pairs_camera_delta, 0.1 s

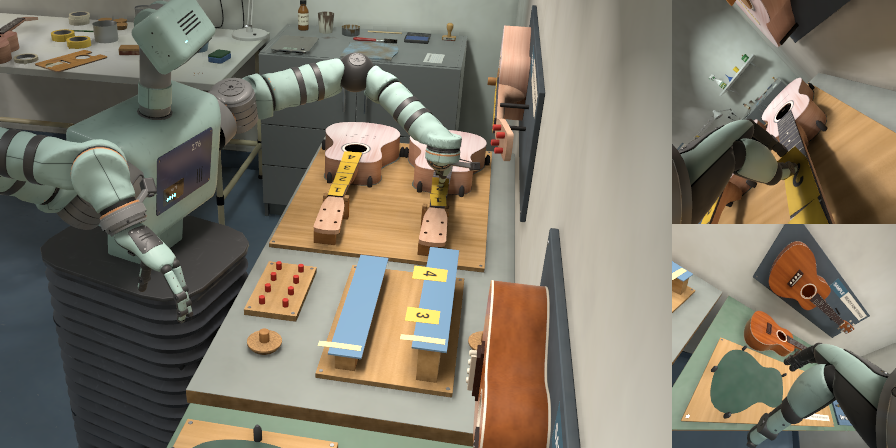R -249 107 1126, -1 87 49, 76 33 -57, 81, tips 13 -10 103, 18 89 104, 3 90 105. L 259 -104 1930, 1 75 67, -5 67 -74, 0, tips 13 -35 104, 14 -52 107, 6 -37 59. Base. Camera 934, 2 -87 -49

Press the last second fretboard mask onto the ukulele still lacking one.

R: position x=+0 y=+0 z=+0 rotation rx=-0.1 ry=+0.0 rz=+0.0 | L: position x=+0 y=+2 z=+1 rotation rx=-0.2 ry=-0.2 rz=+0.2 grip=+8 thumb thumb_x=+0 thumb_y=+0 thumb_z=+0 index index_x=-1 index_y=-21 index_z=+1 middle middle_x=+0 middle_y=+0 middle_z=+0 | base forward=+0 left=+0 turn_left=+0.0
